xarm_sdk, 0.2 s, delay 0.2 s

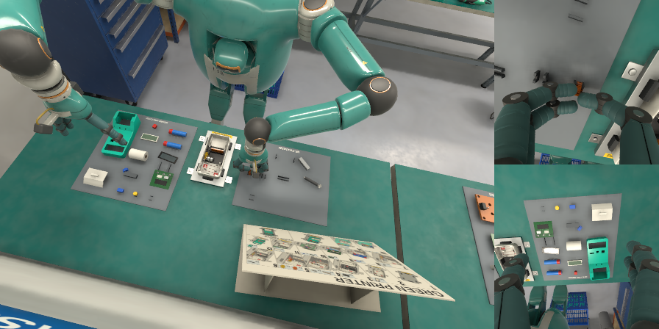R 553 -257 234, 0 0 -100, -1 -100 0, 126, tips 0 -75 146, 12 74 147, -12 74 147. L 447 147 18, 0 1 -100, 23 -97 -1, 0, tips 0 10 130, 12 -8 132, -12 -6 130. Base. Camera 815 156 761, -46 -3 -89, -21 98 8
right.set_servo_cartesian([553.0, -257.4, 234.3, -179.9, -0.1, -0.7])
right.set_gripper_position(850)
right.move_thumb(0.0, -74.9, 145.6)
right.move_index(11.5, 73.7, 146.7)
right.move_middle(-11.5, 73.7, 146.7)
left.set_servo_cartesian([447.1, 146.7, 17.7, -179.7, 0.2, 13.4])
left.set_gripper_position(0)
left.move_thumb(0.0, 9.9, 129.7)
left.move_index(11.5, -7.6, 131.7)
left.move_middle(-11.5, -5.7, 130.0)
base.move(0.0, 0.0, 0.0)

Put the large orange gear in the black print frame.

right.set_servo_cartesian([553.1, -257.4, 234.0, -179.9, -0.1, -0.7])
right.move_index(11.5, 73.6, 146.8)
right.move_middle(-11.5, 73.6, 146.8)
left.set_servo_cartesian([447.2, 146.8, 27.2, -179.7, 0.2, 13.4])
left.move_thumb(0.0, 9.0, 128.4)
left.move_index(11.5, -4.6, 129.5)
left.move_middle(-11.5, -5.2, 129.8)
base.move(0.0, -0.1, 0.0)
